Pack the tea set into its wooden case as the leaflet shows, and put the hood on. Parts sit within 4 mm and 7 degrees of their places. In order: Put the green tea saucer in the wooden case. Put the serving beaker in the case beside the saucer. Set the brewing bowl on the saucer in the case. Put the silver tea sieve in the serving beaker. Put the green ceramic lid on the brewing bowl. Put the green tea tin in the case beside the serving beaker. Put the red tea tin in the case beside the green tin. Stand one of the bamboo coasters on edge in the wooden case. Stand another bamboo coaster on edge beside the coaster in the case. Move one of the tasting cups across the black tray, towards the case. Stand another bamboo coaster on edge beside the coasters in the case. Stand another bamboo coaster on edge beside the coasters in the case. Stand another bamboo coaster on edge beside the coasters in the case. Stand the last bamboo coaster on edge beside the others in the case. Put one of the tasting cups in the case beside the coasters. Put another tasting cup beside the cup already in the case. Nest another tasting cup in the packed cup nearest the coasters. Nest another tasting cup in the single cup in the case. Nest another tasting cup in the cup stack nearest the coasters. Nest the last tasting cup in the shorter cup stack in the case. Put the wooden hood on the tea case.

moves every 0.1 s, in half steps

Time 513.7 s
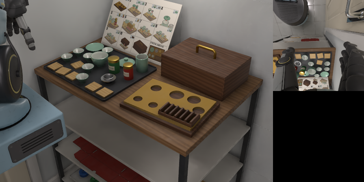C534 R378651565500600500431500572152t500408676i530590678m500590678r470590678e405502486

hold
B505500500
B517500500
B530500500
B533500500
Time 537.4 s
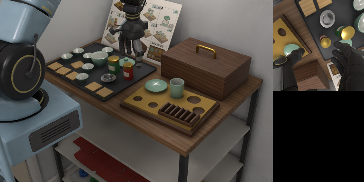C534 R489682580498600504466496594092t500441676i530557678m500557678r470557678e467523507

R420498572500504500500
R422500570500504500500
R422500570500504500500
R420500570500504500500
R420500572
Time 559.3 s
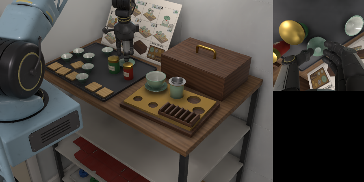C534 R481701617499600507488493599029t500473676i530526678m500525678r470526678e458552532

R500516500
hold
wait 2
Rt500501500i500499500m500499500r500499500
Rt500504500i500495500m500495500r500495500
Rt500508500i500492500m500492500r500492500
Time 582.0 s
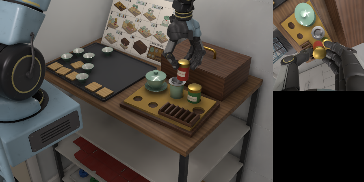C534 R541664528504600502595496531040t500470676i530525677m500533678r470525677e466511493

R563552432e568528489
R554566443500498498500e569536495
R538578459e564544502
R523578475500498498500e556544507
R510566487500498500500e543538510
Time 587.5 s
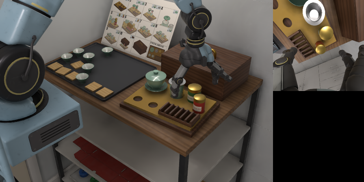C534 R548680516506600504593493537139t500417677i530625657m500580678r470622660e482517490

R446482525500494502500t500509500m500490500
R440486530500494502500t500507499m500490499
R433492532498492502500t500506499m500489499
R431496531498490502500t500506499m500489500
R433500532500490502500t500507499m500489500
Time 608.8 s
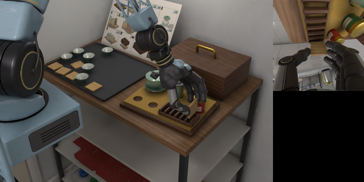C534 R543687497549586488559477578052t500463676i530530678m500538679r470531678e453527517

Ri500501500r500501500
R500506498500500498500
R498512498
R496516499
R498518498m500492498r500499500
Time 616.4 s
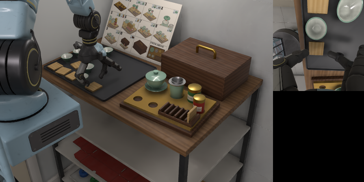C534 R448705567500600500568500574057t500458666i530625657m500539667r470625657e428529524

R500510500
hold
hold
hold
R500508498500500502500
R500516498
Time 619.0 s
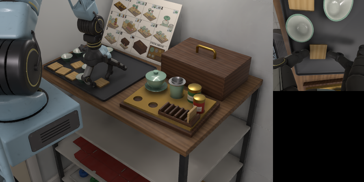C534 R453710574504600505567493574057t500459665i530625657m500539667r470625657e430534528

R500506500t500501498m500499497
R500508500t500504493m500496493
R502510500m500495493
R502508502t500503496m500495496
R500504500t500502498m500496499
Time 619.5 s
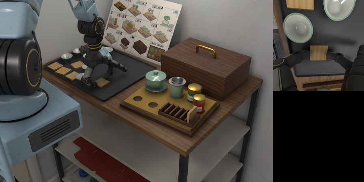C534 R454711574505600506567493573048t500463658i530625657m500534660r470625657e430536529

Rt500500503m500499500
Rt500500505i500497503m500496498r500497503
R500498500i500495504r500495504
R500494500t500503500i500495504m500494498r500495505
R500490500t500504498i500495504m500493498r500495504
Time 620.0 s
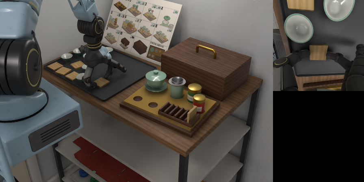C534 R453711574505600506567493574048t500462661i530620661m500533660r470620661e430535529

R500482500t500505497i500493506r500493505
R502472498t500505497i500492506m500493498r500493505
R502456498500504500500i500495504m500494499r500493505
R504440497500506500500i500499501m500493498r500493505
R515420490500512500500t500505498i500498501m500492498r500494504e477446457
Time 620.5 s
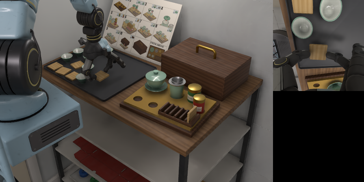C534 R454700573505600506570492571046t500463660i530614666m500533660r470610669e428528524

R533410478498518502500t500506497i500499501m500491497r500495503e484440450
R555414467498520502500i500499501m500490497r500496502e503444448
R570428457498520502500t500507497i500497502m500489496r500495503e518452452
R583448448498522502500i500498501m500488496r500494503e532466460
R590462445498524502500t500508497i500498501r500494503
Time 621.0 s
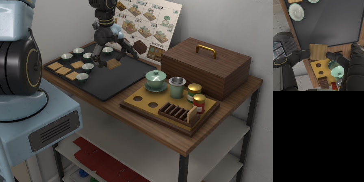C534 R471681563504600504582494557046t500463660i530609669m500533660r470602673e430515511

R592476442498524502500i500496502m500487496r500494503
R594484442498524502500i500494504r500495502
R595492440498524502500i500493504r500496502
R596498442498524502500
R596500442498526502500
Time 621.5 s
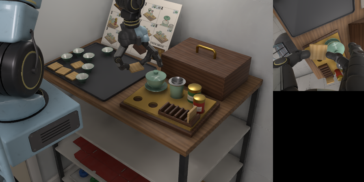C534 R496678549503600502593496538046t500463660i530602673m500532661r470596676e444512505

R597500440498526502500i500497501r500499501
R595500440498524502500
R594500442500524500500i500496502
R594500442500524500500i500496502r500499500e552512491
R595498440500524502500e552514491
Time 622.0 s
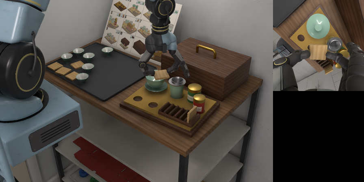C534 R521678534502600501599498516046t500463660i530597676m500532661r470594677e459514502

R596498442500524502500
R595500440500524502500
R597502440500522500500
R592504442500520500500
R583518448500518500500
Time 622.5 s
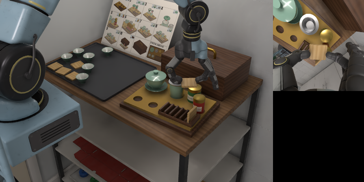C534 R544679520500600500600500498046t500463660i530596676m500532661r470594676e474519499

R570530457500516500500
R544540472500512500500
R520538488
R504524499500502498500
hold
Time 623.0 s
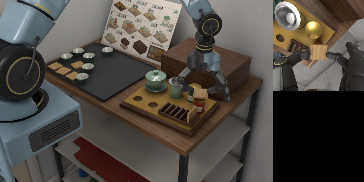C534 R554687514500600500599500489046t500463660i530596676m500532661r470594676e484527499

hold
hold
R500510500500502500500
R500518500
R500514498
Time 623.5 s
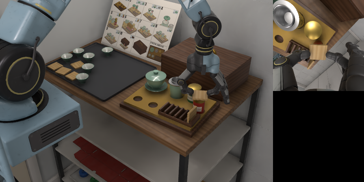C534 R554689514500600500599500488046t500463660i530596676m500532661r470594676e485528499

hold
hold
R500500500
R500500500500500502500t500506497i500499500m500491496
R500498500t500502499m500497499
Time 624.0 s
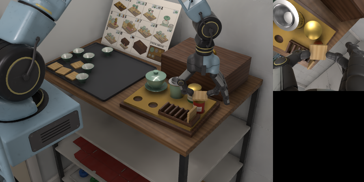C534 R554689514499600500599501488046t500463660i530595676m500532661r470594676e485528499

R500496500t500500501i500501500m500501500
R500492500t500499500i500501500
R500490500t500499501
R500486500t500497505i500509495m500505504r500510495
R498482500t500493510i500517490m500508508r500519489
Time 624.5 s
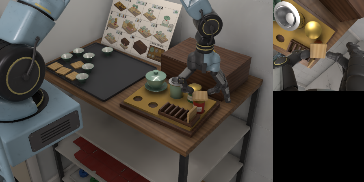C534 R554687514499600500599501488051t500461663i530600674m500536663r470599674e485527499

R498476500t500491513i500517490m500510512r500520488
R500470500t500494508i500516489r500519487
R500468500t500495504i500513490r500513491e480484499
R500472500t500500499i500510492m500500501r500508494
R500484500t500498500i500506495m500499500r500504497
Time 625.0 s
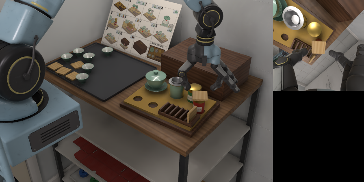C534 R554680514499600500599501488069t500452673i530623659m500544674r470623658e481523498

Rt500502498
R500500500i500501499r500501499
hold
hold
hold
Rt500498501i500499501m500502501r500500499
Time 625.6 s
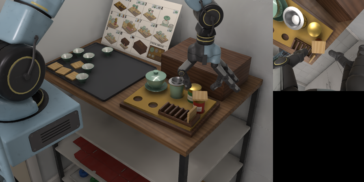C534 R554679514499600500599501488066t500454672i530624657m500544674r470623659e480523498

Rt500486506i500491507m500513505r500493505
Rt500469508i500479515m500529507r500485511
Rt500463505i500474517m500539504r500479513
Rt500469500i500475514m500527501r500484509
hold
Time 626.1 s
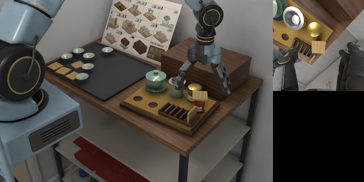C534 R554679514499600500599501488146t500415678i530596676m500584680r470593679e480523498

Rt500490497m500508498r500500499
Rt500493497r500504497
Rt500496498r500504496
R500498498502496498500t500501499i500496500m500497499r500497498
R500494498508490499500t500506500i500493500m500493500r500492498
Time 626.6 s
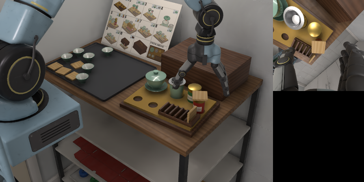C534 R554679514499600500599501489152t500409676i530590678m500589678r470590679e480522497

R502492498512482500500t500509500i500490500m500490500r500490499
R503490496514478500500t500510500i500490500m500490500r500491500
R503494496516476500500t500510500i500490500m500490500r500490500
R504494497518474500500t500508500i500490500m500490500r500490500
R506494497518474502500t500507499i500490499m500490499r500490499
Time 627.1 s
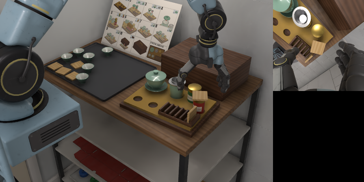C534 R555677514498599514599501511124t500424677i530572678m500571679r470572679e487518484

R506494497520474503500t500506499i500489499m500490499r500490499
R508494497520474503500t500507500i500489500m500490500r500490500
R509494495520474505500t500508500i500489500m500490500r500489500
R509498495517474506500t500509500i500489500m500489500r500489500
R510500497517474506500t500509500i500489500m500488500r500488500
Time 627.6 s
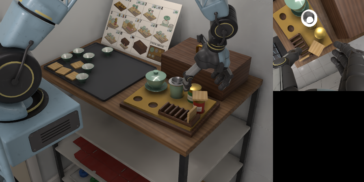C534 R557676513490596527595501532101t500433676i530557678m500557678r470557678e498517470

R508502497517474506500t500509500i500489500m500488500r500488500
R509504495517474508500t500510500i500495500m500495500r500495500
R508506497517474510500t500510500i500495500m500495500r500495500
R508506499517474510500t500510500i500496500r500496500
R506506499517474510500t500510500
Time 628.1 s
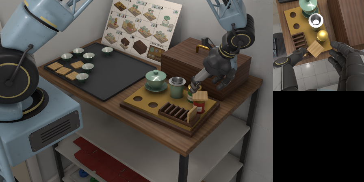C534 R559677513474589537583501556075t500447676i530546678m500545678r470546678e509524460

R506506499515474510500t500502500i500498500m500498500r500498500
R506508497515474512500t500509499i500494500m500494500r500494500
R506510499515472512500t500502500i500499500m500499500r500499500
R506508499515474512500t500503500i500499500m500499500r500499500
R504508501512474514500i500502500m500502500r500502500
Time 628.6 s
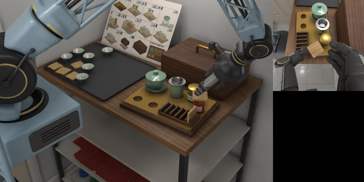C534 R560679513456581539566500575066t500453676i530543678m500542678r470542678e519534455

R504510501512474514500e536554503
R504510501510474513500e534556504
R504510501510474515500e534560504
R504510501510474515500
R504510503508474515500
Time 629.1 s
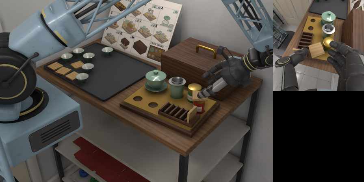C534 R560681513437570533547500588067t500453676i530544678m500543678r470544678e528549455

R502510502508474515500
R499510504506476515500
R502512502506478515500
R502512502504482513500
R500512502503486510500
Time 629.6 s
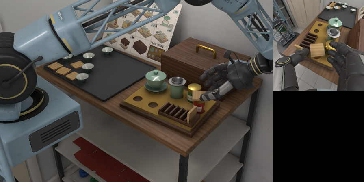C534 R561683513424560523528500596067t500453676i530544678m500543678r470544678e534564459

R500510502501490506500
R500506500501494504500
hold
hold
hold
R498510502
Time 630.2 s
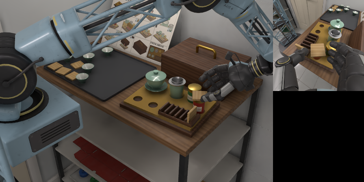C534 R560684513421558520525500597067t500453676i530544678m500543678r470544678e535569460

R498520502
R500526500
R500522500
R500514500
hold
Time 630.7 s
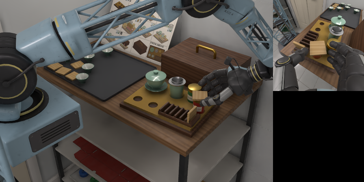C534 R560689513421558520525500597067t500453676i530544678m500543678r470544678e536573460

R500500500
hold
Rt500502500i500498500m500498500r500498500
Rt500505500i500495500m500495500r500495500
Rt500509500i500492500m500491500r500491500
Rt500505500i500495500m500495500r500495500
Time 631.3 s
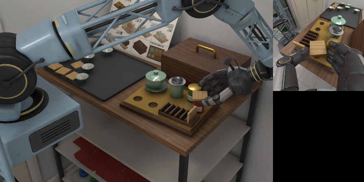C534 R560690513421558520525500597056t500459676i530538678m500538678r470538678e536573460

Rt500505500i500495500m500495500r500495500
Rt500501500i500499500m500499500r500499500
Rt500506499i500498500m500497500r500498500
Rt500510498i500497499m500495499r500496499
Rt500512497i500495499m500493499r500495499
Rm500492498
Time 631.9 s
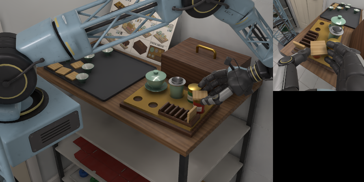C534 R560690513421558520525500597052t500463676i530534677m500538678r470533677e536573460

Rt500510498i500495500m500488498r500496500
R500498500
R500494500498502498500m500487498r500497500
R498482500497504492500t500508499m500489499
R498470500494504485500t500506499i500501500m500490498r500500499
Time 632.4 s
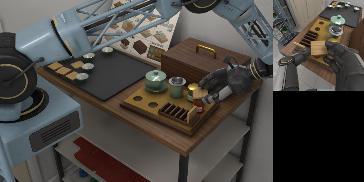C534 R560688513423560521526500596052t500464675i530529677m500539679r470528677e536570460

R496464499489506478500t500505499r500501500
R494466499483508474500t500503499i500502500m500491498r500502500
R492468499479508473500r500502501
R492470497475506473500t500503500m500492499
R492474499473504472500t500505499m500490498
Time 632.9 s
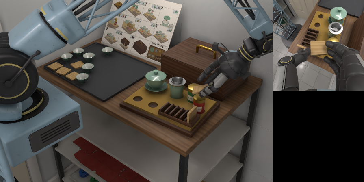C534 R559681513439578515533508594052t500463676i530531677m500539678r470530678e525548465

R490474499473504472500t500507499m500489498
R488476496473504472500r500499500
R488478496473502474500
R486482496473500474500m500490499
R484484496473500472500t500506499m500492499
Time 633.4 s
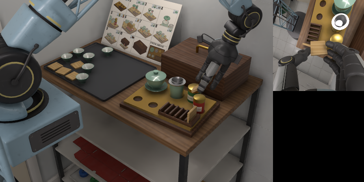C534 R557675511462593495540521589052t500463676i530531677m500538679r470530678e509532475

R481484493474500470500
R479486493476500471500t500505499r500501500
R477490491478498469500
R475492489480498467500e418466556
R471494488482498465500
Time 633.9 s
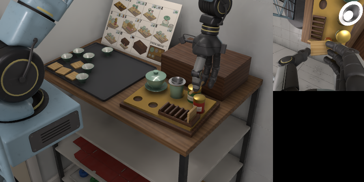C534 R552672508489597477547525585052t500463676i530531677m500538679r470530678e490522488

R469496488486496466500
R470502484491498464500
R470504482497498461500m500490498
R468508482503500462500
R468512484507500463500
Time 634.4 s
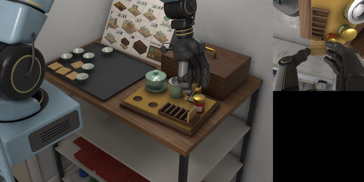C534 R545673504521595475553510584052t500463676i530531677m500538679r470531678e468514497

R472518482511502465500
R474522484513504465500
R478528487512508467500
R481532491510508469500
R487534494506508473500
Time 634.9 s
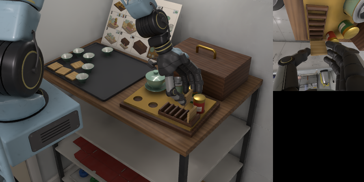C534 R540680501545588484557485581052t500463676i530531677m500538678r470531678e448520512

R491534495501510474500
R494534497497508477500
R498532502496504483500
R500524502497502490500
R502512498
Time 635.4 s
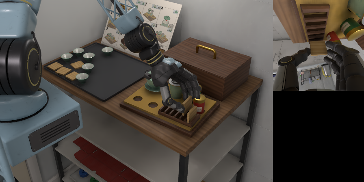C534 R539687500557580481559478578052t500463676i530531677m500538678r470531678e433538530

R500504498498500498500
hold
hold
R500506498
R498512498500502498500
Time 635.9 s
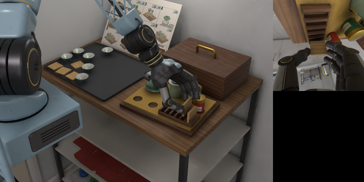C534 R539688500557580480558477578052t500463676i530531677m500538678r470531678e431540532

R498518500
R498518500
R499518496
R497520494
R498520500496498503500
